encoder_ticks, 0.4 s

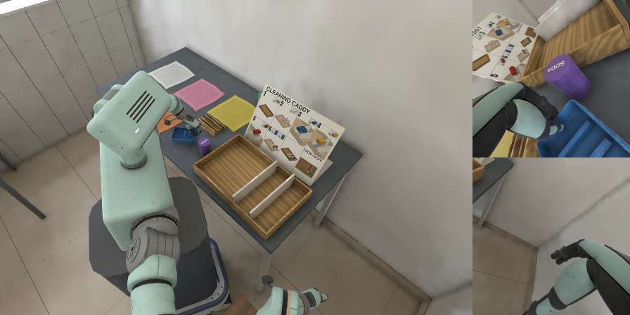R joints -41 94 33 126 81 -53 53, 364 -425 1003, 0 0 -100, 100 0 0, 81, tips 13 -10 103, 18 89 104, 3 90 105. L joints -38 51 25 120 97 -65 -21, 243 442 862, 0 0 -100, -87 49 0, 0, tips 14 -34 104, 17 -44 104, 5 -43 106. Torso joints 288. Base. Camera 133 -517 1858, 20 59 -78, 95 -32 0
1585,3114,2420,3483,2972,1445,2646,81,13,-10,103,18,89,104,3,90,105,1617,2623,2329,3415,3156,1313,1810,0,14,-34,104,17,-44,104,5,-43,106,288,0,0,2048

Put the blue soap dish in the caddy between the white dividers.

1584,3113,2422,3484,2974,1443,2645,81,13,-10,103,18,89,104,3,90,105,1568,2678,2425,3474,3229,1279,1878,0,17,-62,89,16,-28,95,4,-32,99,287,0,0,2048
